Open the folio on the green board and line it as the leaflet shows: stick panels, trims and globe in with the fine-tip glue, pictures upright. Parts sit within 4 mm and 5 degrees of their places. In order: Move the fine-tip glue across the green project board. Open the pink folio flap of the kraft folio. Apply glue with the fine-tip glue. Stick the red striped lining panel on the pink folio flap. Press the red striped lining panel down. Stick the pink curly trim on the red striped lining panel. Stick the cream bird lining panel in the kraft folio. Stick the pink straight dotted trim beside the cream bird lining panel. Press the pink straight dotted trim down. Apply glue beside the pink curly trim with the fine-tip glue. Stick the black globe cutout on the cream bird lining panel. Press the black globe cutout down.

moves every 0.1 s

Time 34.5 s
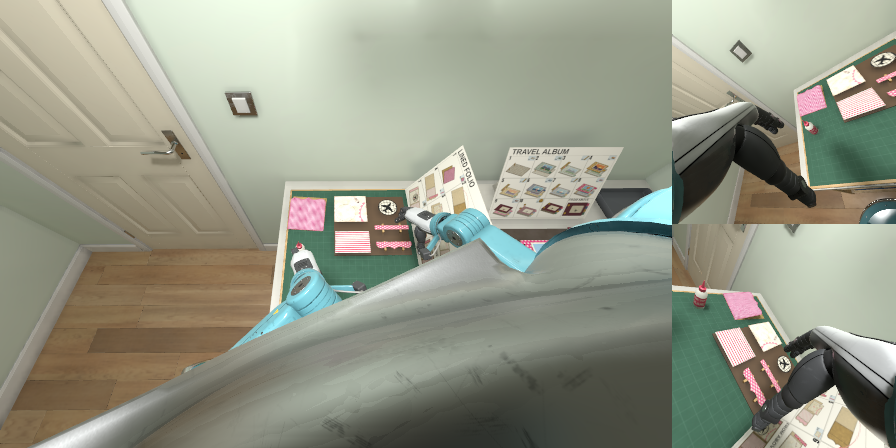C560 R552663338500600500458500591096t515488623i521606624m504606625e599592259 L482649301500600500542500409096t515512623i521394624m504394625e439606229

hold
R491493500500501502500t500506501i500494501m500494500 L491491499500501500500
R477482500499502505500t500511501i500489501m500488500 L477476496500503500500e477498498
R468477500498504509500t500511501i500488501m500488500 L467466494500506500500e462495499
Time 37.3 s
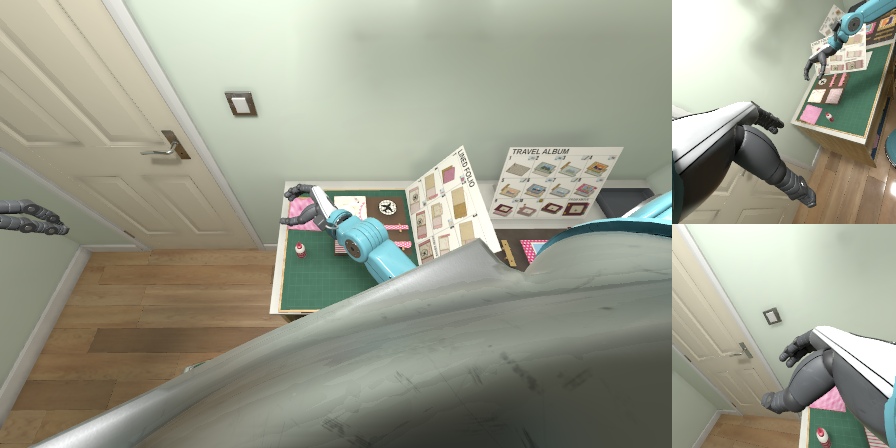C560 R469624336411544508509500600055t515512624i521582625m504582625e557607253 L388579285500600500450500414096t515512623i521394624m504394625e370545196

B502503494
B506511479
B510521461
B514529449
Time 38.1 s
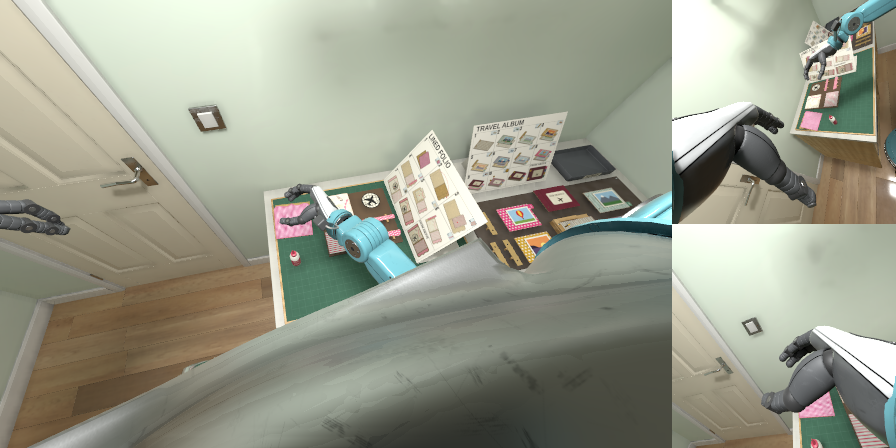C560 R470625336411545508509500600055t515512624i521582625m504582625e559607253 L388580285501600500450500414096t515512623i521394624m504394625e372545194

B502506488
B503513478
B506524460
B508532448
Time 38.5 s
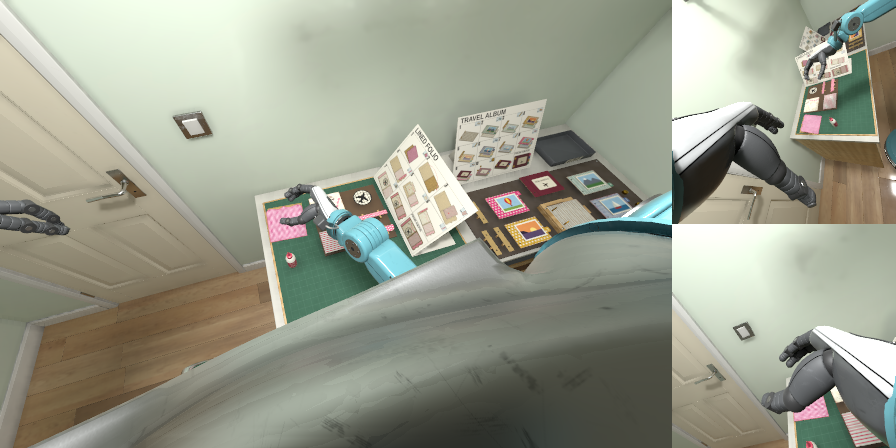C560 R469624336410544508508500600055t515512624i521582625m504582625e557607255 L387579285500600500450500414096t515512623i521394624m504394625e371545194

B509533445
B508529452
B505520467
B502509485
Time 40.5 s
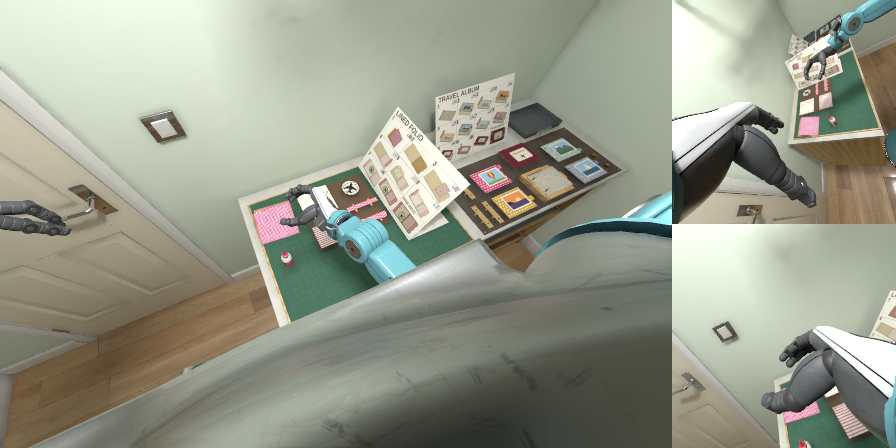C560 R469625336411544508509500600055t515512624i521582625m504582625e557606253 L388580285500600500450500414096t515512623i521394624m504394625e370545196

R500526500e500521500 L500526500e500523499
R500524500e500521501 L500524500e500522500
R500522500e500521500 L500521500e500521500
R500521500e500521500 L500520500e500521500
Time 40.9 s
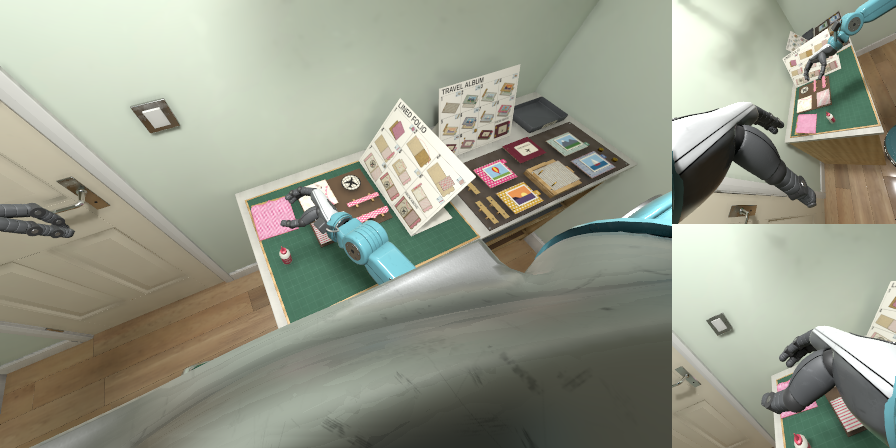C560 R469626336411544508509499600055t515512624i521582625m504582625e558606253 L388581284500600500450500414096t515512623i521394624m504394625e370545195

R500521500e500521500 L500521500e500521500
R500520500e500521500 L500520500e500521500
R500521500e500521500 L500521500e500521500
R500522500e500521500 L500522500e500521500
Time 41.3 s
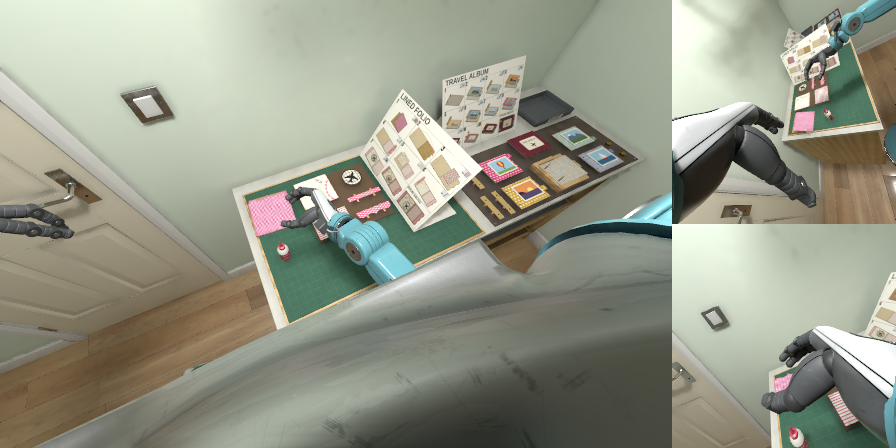C560 R470626335411544508509500600055t515512624i521582625m504582625e558606252 L388581284500600500450500414096t515512623i521394624m504394625e370545195

R500521500e500521500 L500522500e500521500
R500520500e500521500 L500520500e499520500
R500521500e500521500 L500521500e499520500
R500522500e500521500 L500521500e499520500
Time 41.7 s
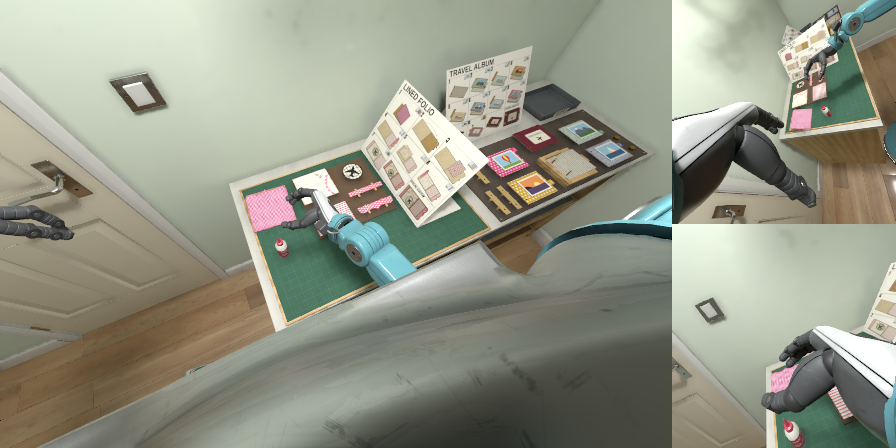C560 R470626335411544508509500600055t515512624i521582625m504582625e558606252 L388581283500600500450500414096t515512623i521394624m504394625e371545194

R500521500e500521500 L500521500e499520500
R500521500e500521500 L500522500e499520500
R500521500e500521500 L500522500e499520500
R500521500e500521500 L499520500e499520500
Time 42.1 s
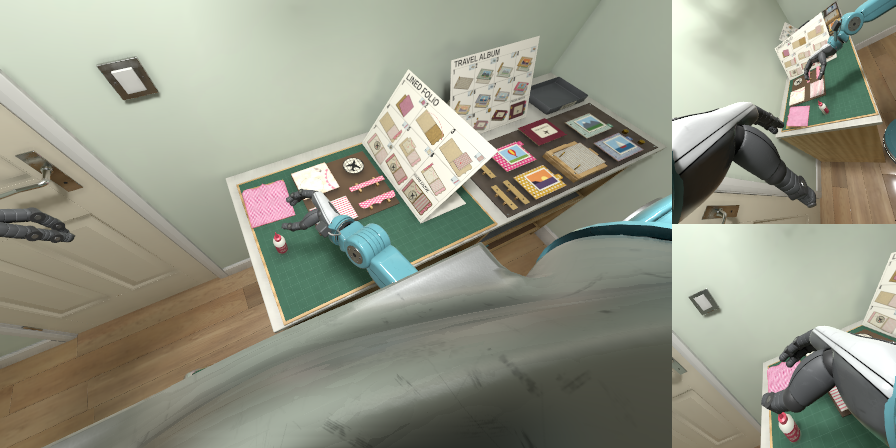C560 R470626334411544508509500600055t515512624i521582625m504582625e559606251 L389581283500600500450500414096t515512623i521394624m504394625e371544193

R500522500e500521500 L499521500e499519500
R500521500e500521500 L500522500e499519500
R500521500e500521500 L500522500e499519500
R500520500e500521500 L500520500e499518500
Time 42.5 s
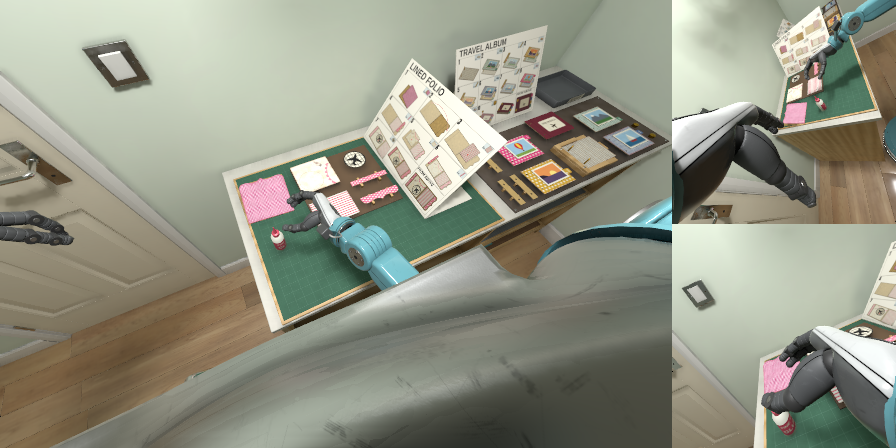C560 R471626333411544508509500600055t515512624i521582625m504582625e559606249 L389581281500600500450500414096t515512623i521394624m504394625e371543192

R500521500e500521500 L500521500e499518500
R500522500e500521500 L500521500e499518500
R500522500e500521500 L500521500e499517500
R500522500e500521500 L500522500e499516500
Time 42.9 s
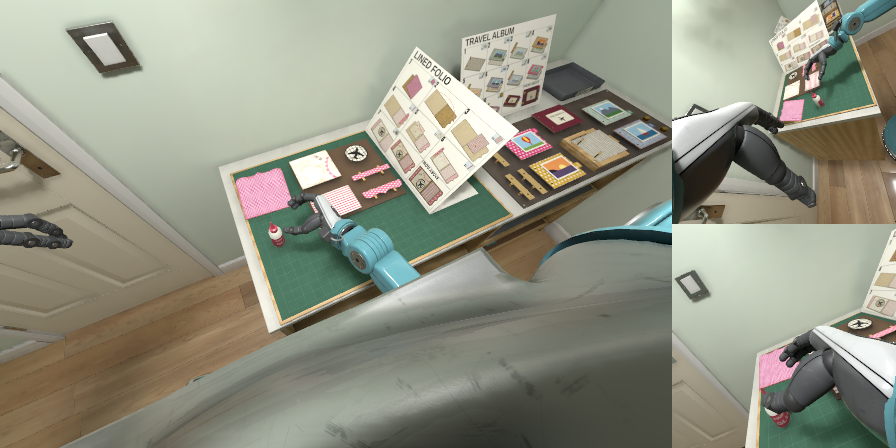C560 R471626331411544508509500600055t515512624i521582625m504582625e560606248 L390581280500600500450500414096t515512623i521394624m504394625e371542190

R500522500e500521500 L500523500e499516500
R500522500e500521500 L500522500e499515500
R500520500e500521500 L500520500e499513500
R500521500e500521500 L500521500e499511500
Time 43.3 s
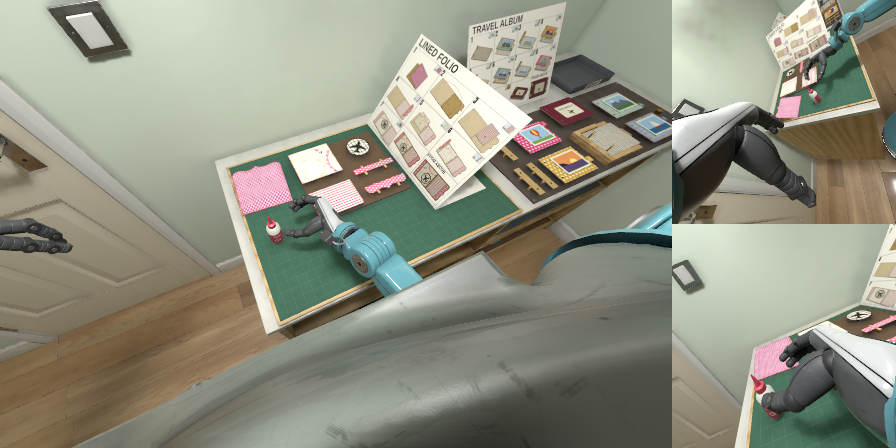C560 R472626329411544508509499600055t515512624i521582625m504582625e561605246 L391581278500600500450500414096t515512623i521394624m504394625e372539188

R500522500e500521500 L500522500e499510499
R500521500e500521500 L500521500e499508499
R500518500e499521500 L500518500e499504500
R500514500e499520499 L501515500e499501500
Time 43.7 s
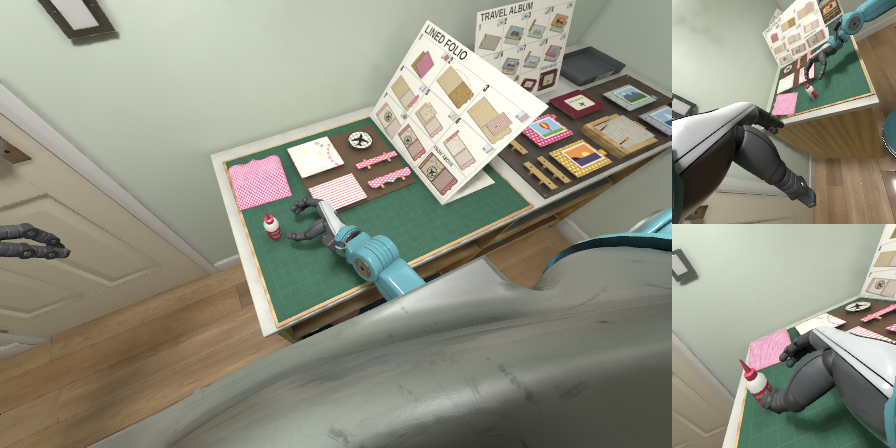C560 R473625327411544508509500600055t515512624i521582625m504582625e562605244 L392580276500600500450500414096t515512623i521394624m504394625e372532185

R500511500e499514500 L501511500e500500500
R500507500e500508500 L500507500
R500503500
L500501499
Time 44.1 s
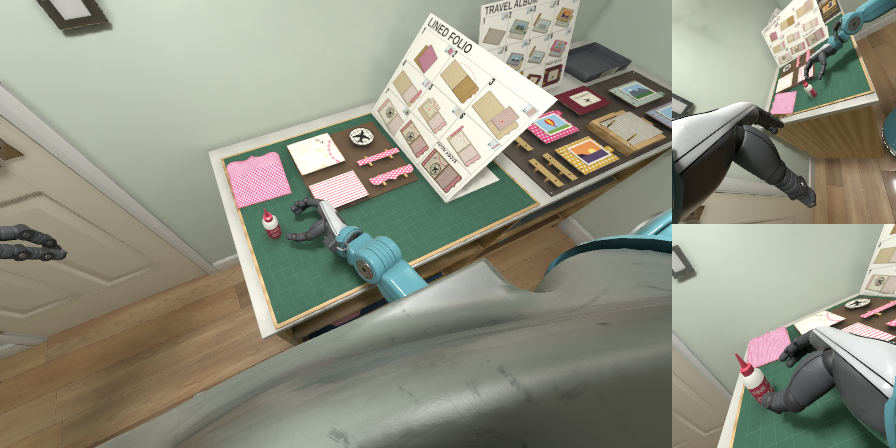C560 R474624326411544508509499600055t515512624i521582625m504582625e562606242 L393579275500600500450500414096t515512623i521394624m504394625e373529184

hold
hold
hold
R491505501t500501500i500499500m500499500
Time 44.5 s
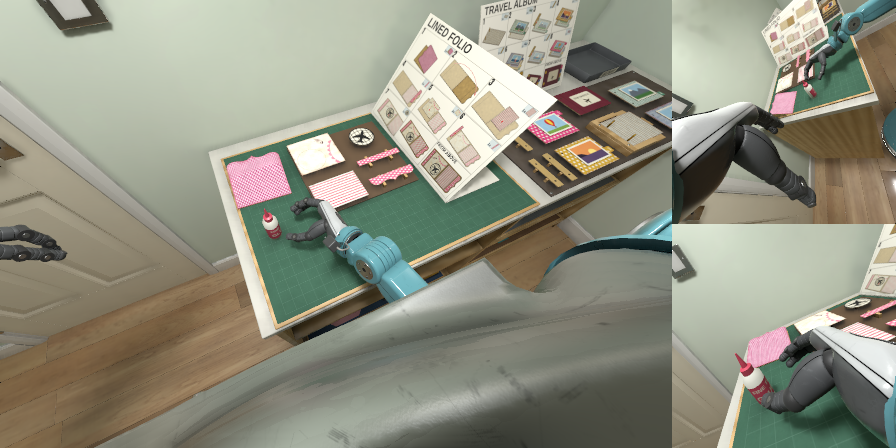C560 R474624326411544508509499600055t515512624i521582625m504582625e562606243 L393579275500600500450500414096t515512623i521394624m504394625e373528184

R484509501
R482510501499499500500
R484509501
R486508501e490502506
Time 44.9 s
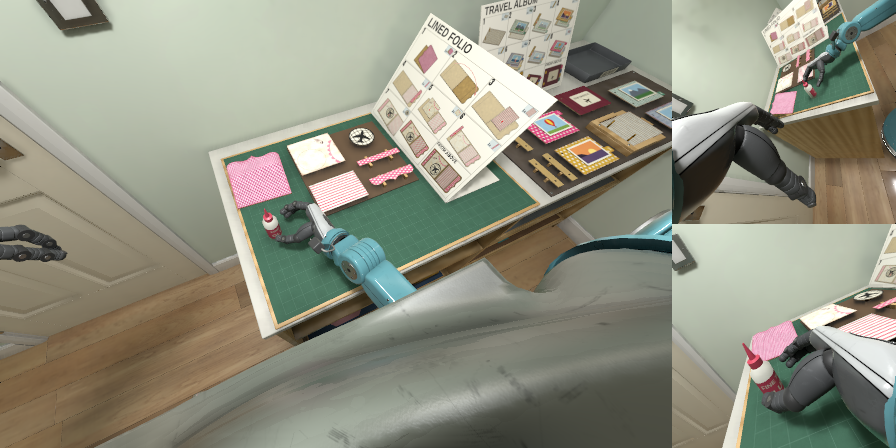C560 R466628326411544507508500600054t515512624i521581625m504582625e556607244 L393579274500600500450500414096t515512623i521394624m504394625e373529184

R486507501e493502507
R486506501e494502508
R488506501e494501507
R493504501e496501505
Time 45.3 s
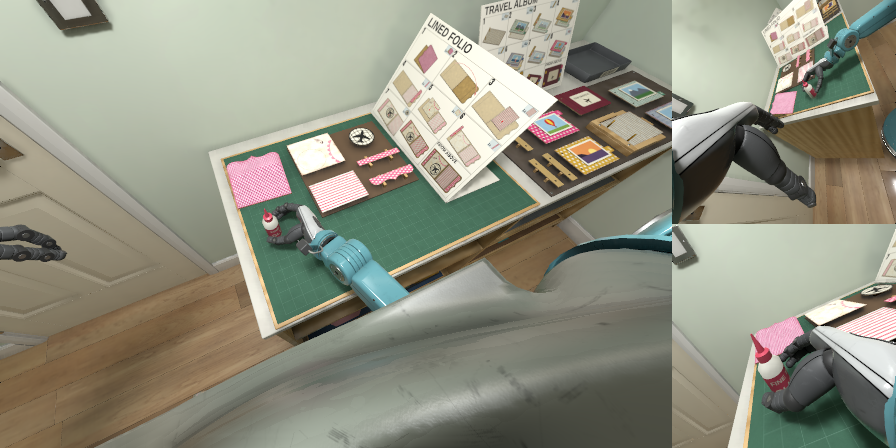C560 R461631327411544507508500600054t515512624i521581625m504582625e553607247 L393579274500600500450500414096t515512623i521394624m504394625e373528184

hold
hold
Rt500503500i500497500m500497500
Rt500505500i500495500m500495500
Ri500495500m500495500
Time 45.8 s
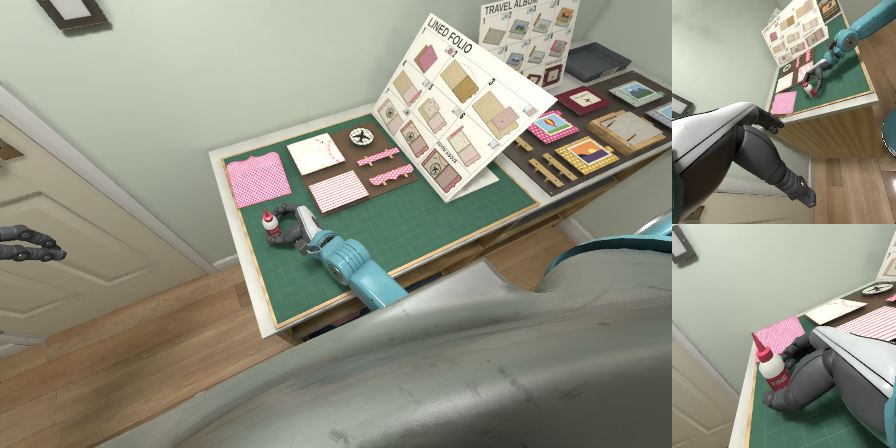C560 R461631327411544507508500600047t515515624i521578625m504578625e553607248 L393579274500600500450500414096t515512623i521394624m504394625e373528184

Rt500504500i500495500m500495500
Rt500504500i500496500m500495500
Ri500496500m500495500
Rt500504500i500496500m500495500
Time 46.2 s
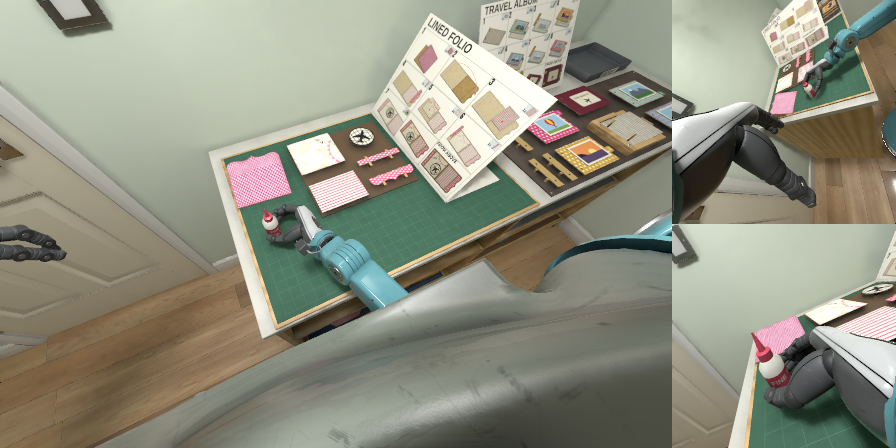C560 R461631327411544507508500600038t516519624i521573625m504572625e553607248 L393579274500600500450500414096t515512623i521394624m504394625e373528184

Rt500504500i500496500m500495500
Ri500496500m500495500
Rt499504500i500496500m500495500
Rt499499500i500496500m499500500
Ri500496500m500501500
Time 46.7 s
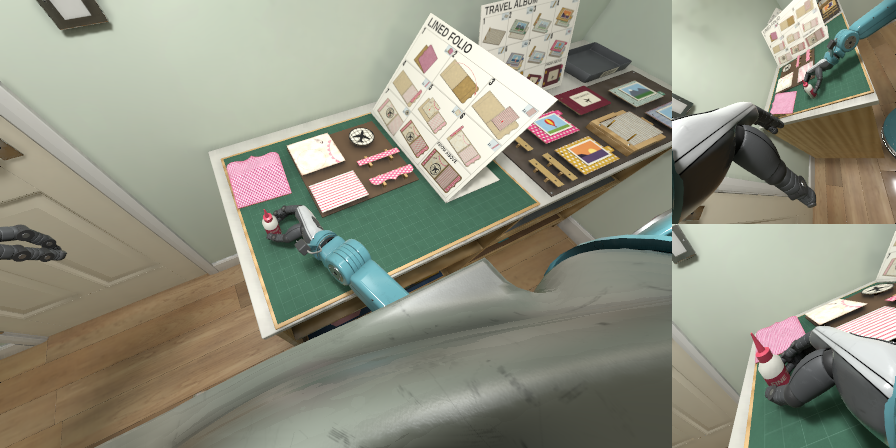C560 R461631327411544507508500600031t515521624i521568625m504568626e553607248 L393579274500600500450500414096t515512623i521394624m504394625e373528184

Rt500504499i500499500m500498499
Rt501510498i500498499m500496499
Ri500498499m500496499
Ri500496499
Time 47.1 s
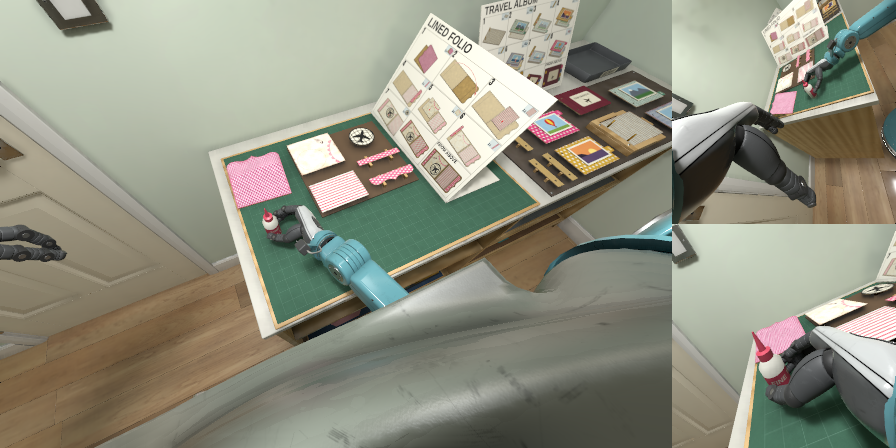C560 R461631327411544507508500600029t516523624i521568625m504568625e553607248 L393579274500600500450500414096t515512623i521394624m504394625e373528184

hold
hold
R500494500
R502489498e506500501
R513486488e518498493
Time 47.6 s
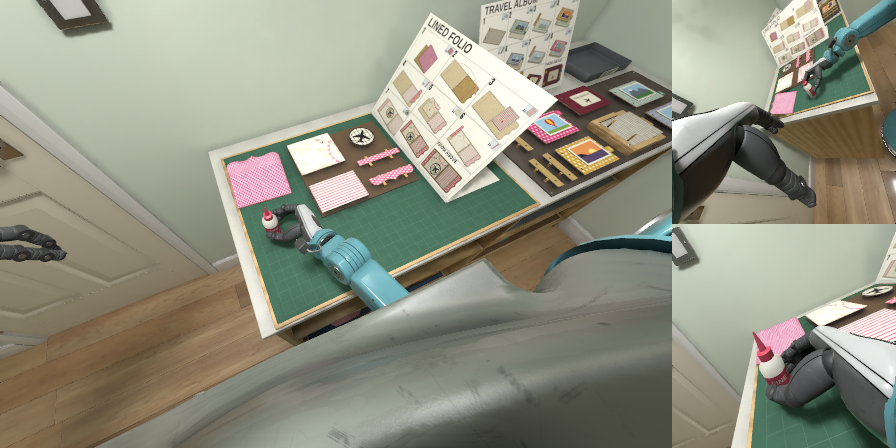C560 R461628327411544507508500600029t516523624i521568625m504568625e554607248 L393579274500600500450500414096t515512623i521394624m504394625e373528184

R525487478e529495482
R533493475
R535499478
R531503482
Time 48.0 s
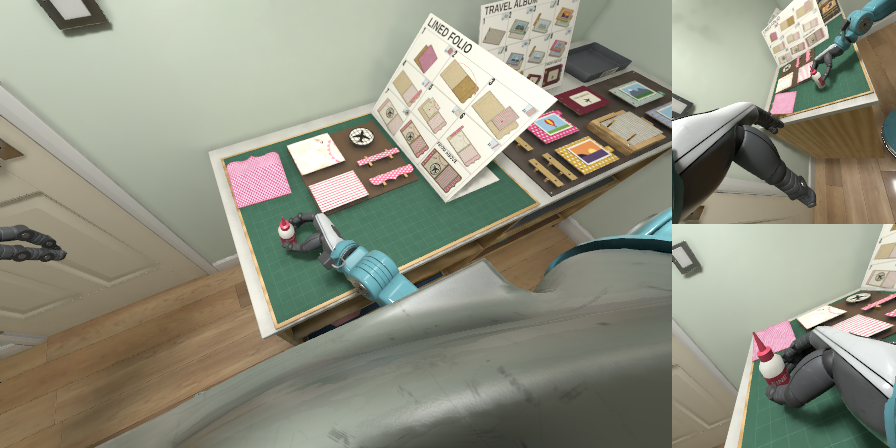C560 R474625317411544507508500600029t516523624i521568625m504568625e567604239 L393579274500600500450500414096t515512623i521394624m504394625e373528184

R526505485
R521506487
R516506490
R508506495
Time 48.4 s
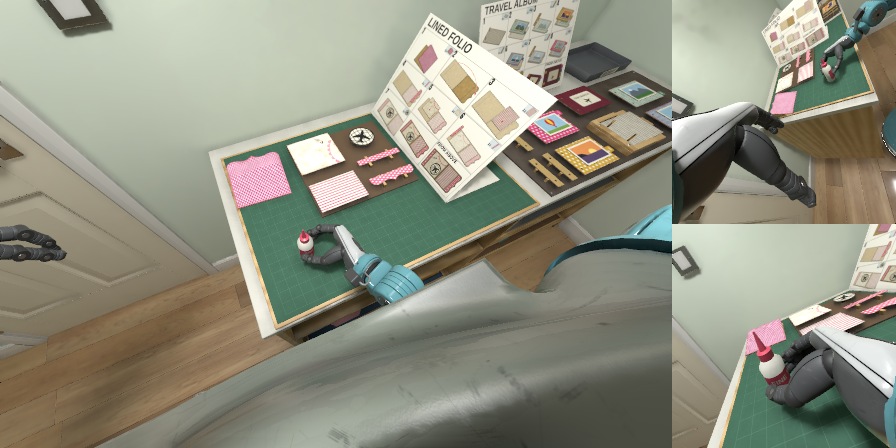C560 R483627312411544507508500600029t516523624i521568625m504568625e576600234 L393579274500600500450500414096t515512623i521394624m504394625e373528184

R503508498
R500507500
R500506500t500505499i500497499
Rt500502500i500499500m500499500
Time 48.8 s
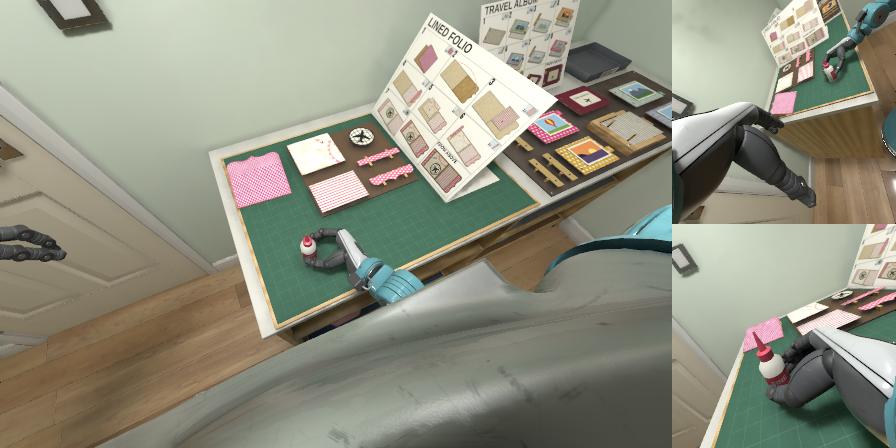C560 R484630311411544507508500600029t516523624i521568625m504568625e577600234 L393579274500600500450500414096t515512623i521394624m504394625e373528184

Rt500499500i500501500m500501500
Rt500499500i500502500m500502500
Rt500498500i500502500m500502500
Rt500498500i500503500m500503500
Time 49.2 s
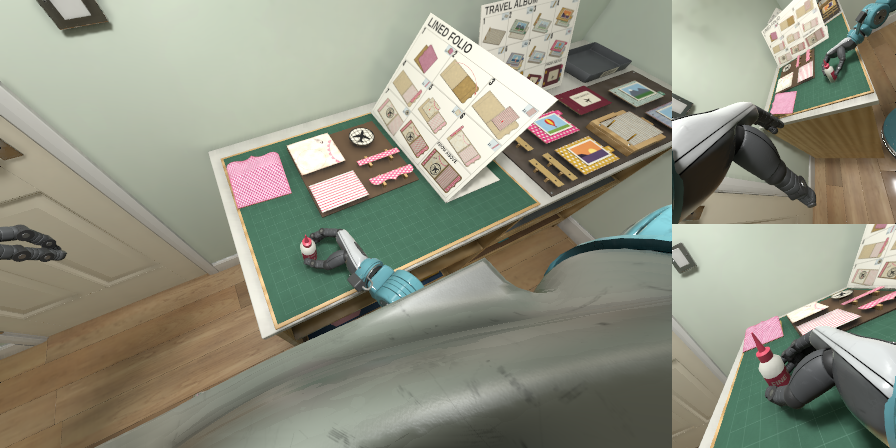C560 R484630311411544507508500600033t515521624i521569625m504569625e577600234 L393579274500600500450500414096t515512623i521394624m504394625e373528184

Rt500495500i500507500m500507500
Rt500495500i500507500m500507500
Rt500497500
hold
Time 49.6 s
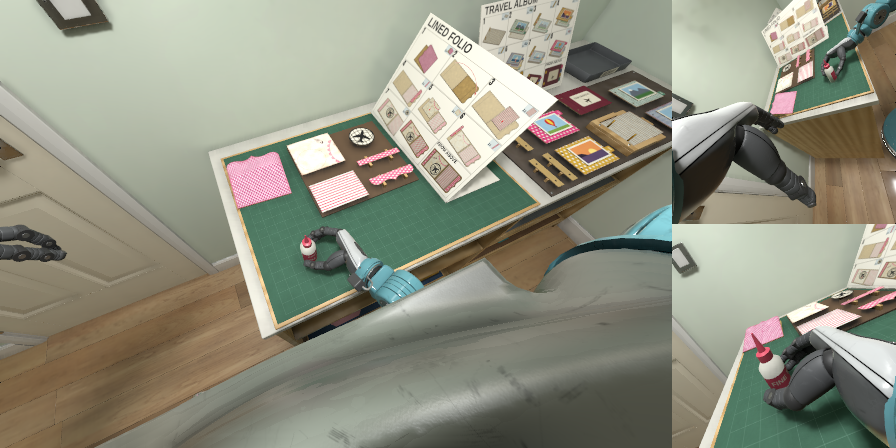C560 R484630311411544507508500600045t515516624i521577625m504577626e577600234 L393579274500600500450500414096t515512623i521394624m504394625e373528184

hold
hold
R509495499t500495500i500505500m500505500
R519491498t500490500i500511500m500511500
R524489498t500485500i500515500m500515500 L500500500
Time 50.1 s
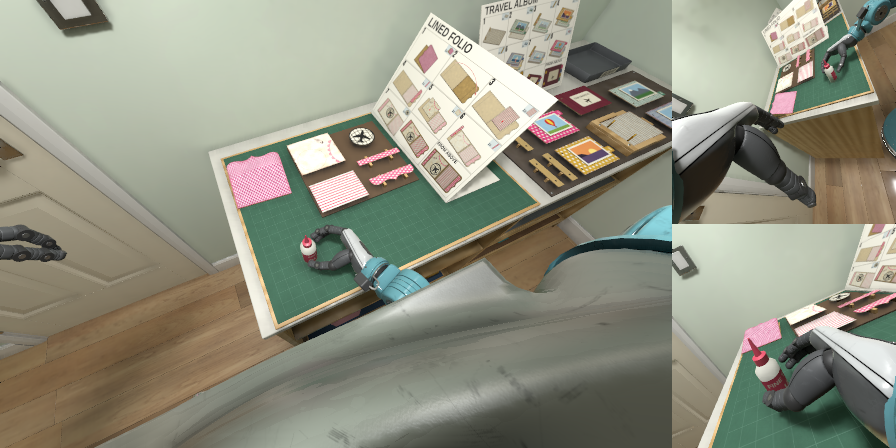C560 R488629311411544507508500600054t515512624i521582625m504582626e581598233 L393579274500600500450500414096t515512623i521394624m504394625e373528184

R523488501501499500500t500482500i500516500m500517500
R517485510505494496500t500484500i500514500m500518500
R510483521509487492500t500486499i500511500m500514500
R502482529512482489500i500507499
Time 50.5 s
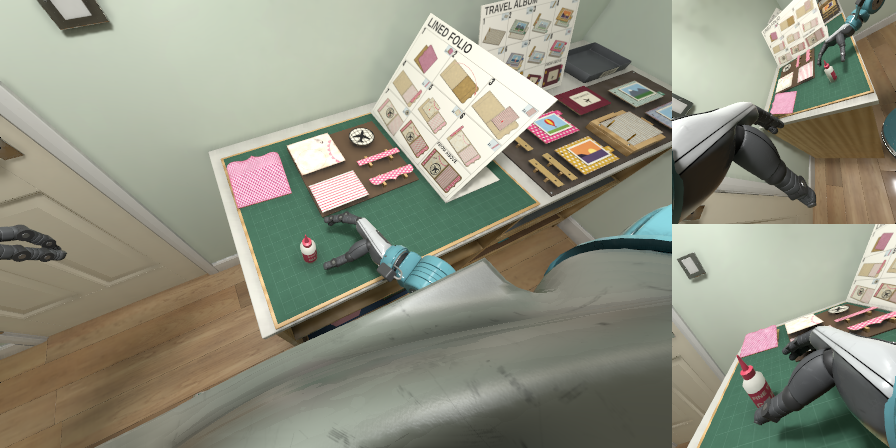C560 R495623315413549502498493600095t515492624i521601625m504603626e593595244 L393579275500600500450500414096t515512623i521394624m504394625e373528184

R496482533513479487500i500504499
R491481535514478487500
R489481537514479487500i500503499
R487480539514480487500
